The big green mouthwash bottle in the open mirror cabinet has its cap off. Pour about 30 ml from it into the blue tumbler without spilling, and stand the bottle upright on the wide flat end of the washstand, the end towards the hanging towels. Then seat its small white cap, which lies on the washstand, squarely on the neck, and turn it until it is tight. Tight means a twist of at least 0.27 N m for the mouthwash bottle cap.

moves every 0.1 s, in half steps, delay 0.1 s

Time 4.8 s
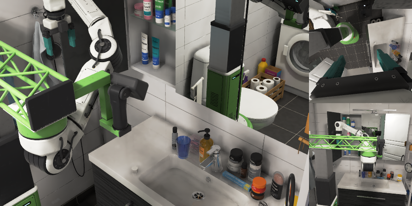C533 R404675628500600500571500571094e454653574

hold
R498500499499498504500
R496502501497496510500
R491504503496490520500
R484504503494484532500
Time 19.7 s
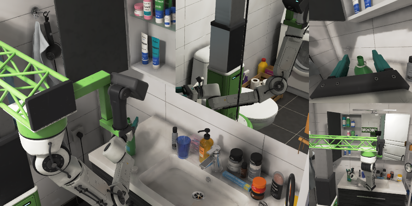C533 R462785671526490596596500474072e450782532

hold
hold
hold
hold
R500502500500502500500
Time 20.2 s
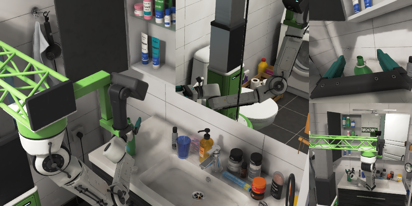C533 R462785671526490596596500474094e450782532

R499508502500506500500
R501520503499512502500
R505536504497520501500
R507548504495528503500
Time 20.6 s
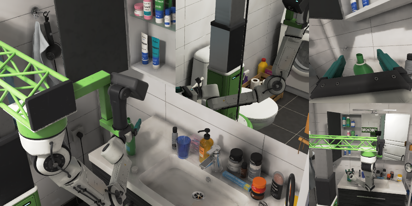C533 R462788671532491594595501468094e447783533

R507558504495534503500
R508564502492538504500
R510564501492540504500
R508562501493538502500
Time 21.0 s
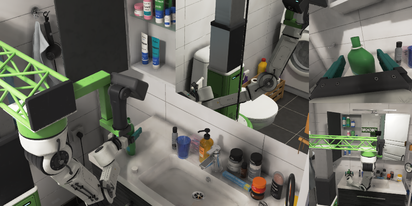C533 R464800672554496584584501446094e438783541

R508554502495534503500
R506540502497526503500
R502526501497518501500
R501514498497512501500
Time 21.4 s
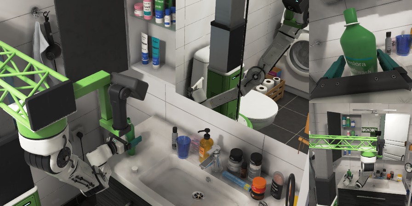C533 R466811672571499570570501429094e431778555

R500504500
hold
R500500500
R500500500500500500460
R500500500500500500460
R500500500500500500460
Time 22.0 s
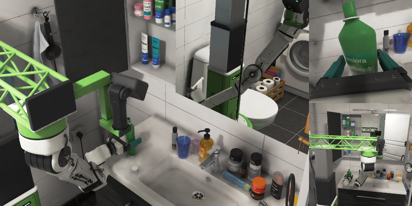C533 R466812672574500568568500426094e428776559

hold
hold
R500498500500500500460
R500498500500500500460
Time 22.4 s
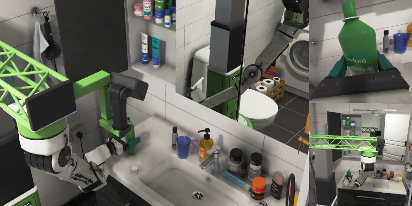C533 R466812672574500568568500426074e428776559

R500498500500500500490
R500498500500500500490
R500498500500500500490
hold
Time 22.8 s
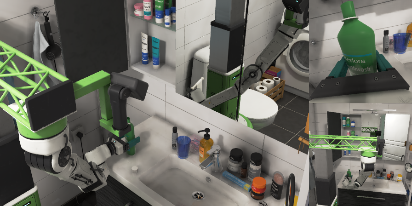C533 R466812672574500568568500426073e428776559

hold
hold
R497500501
hold
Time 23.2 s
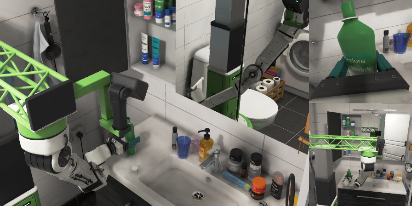C533 R466812672574500568568500426073e428776559

hold
hold
hold
hold
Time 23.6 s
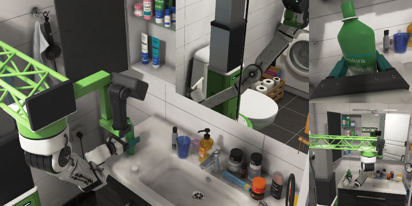C533 R465812673574500568568500426073e428776559

R503500499
hold
R503500499
hold
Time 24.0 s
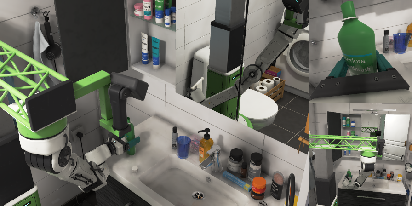C533 R466812672574500568568500426073e428776559

hold
hold
R500494500500498500500
R500484500500496500500
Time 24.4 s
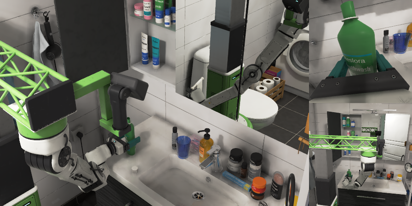C533 R466812672574500568568500426073e428776559

R500472500500490500500
R505464497498486499500
R513464494496480501500
R521468488494476500500
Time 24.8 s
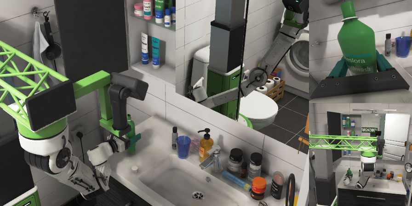C533 R467806672568502573573500432073e432779552

R529480482493470502500
R534490477491466503500
R539494477489466503500
R538496474489466503500
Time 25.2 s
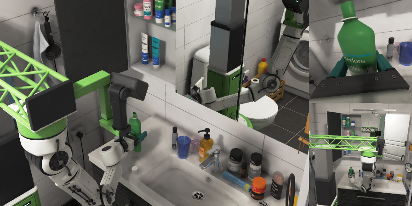C533 R473803668550508586587497450073e437785538

R538496474489464503500
R538496474489464503500e521502467
R540498473488466505500e526498477
R541500471486468504500e535492482
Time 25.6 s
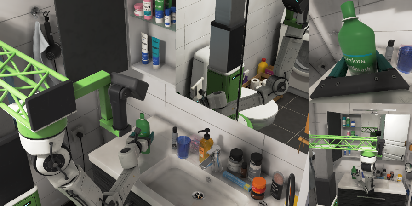C533 R481802662527516595596496474073e441787528

R549498465484472503500
R557500459480476502500
R572506454476486503500
R582510448472494502500
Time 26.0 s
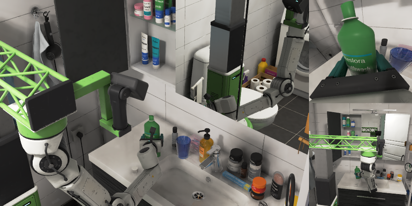C533 R491802654508528596600496493073e450784524

R590510443468500500500
R593510439467502498500
R593510439467502498500
R590508441467502498500
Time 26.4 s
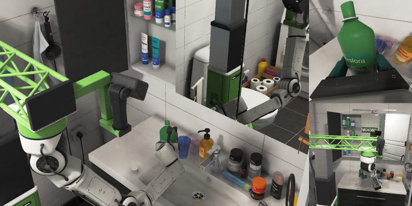C533 R510805642508549587600494494073e462779520

R580506446467502498500
R566508456466502500500
R545510472466500500500
R528508486465500497500e538456527
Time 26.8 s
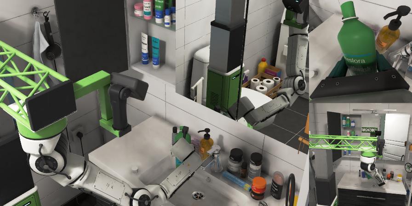C533 R525807631509568573600492494073e474769518

R512508495467500498500
R504506501472502497500
R501502503480500498500
R499500502487500500500
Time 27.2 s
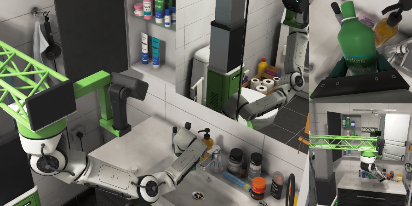C533 R528809631511582557599490496073e481761524

R500500500494500500500
hold
hold
hold
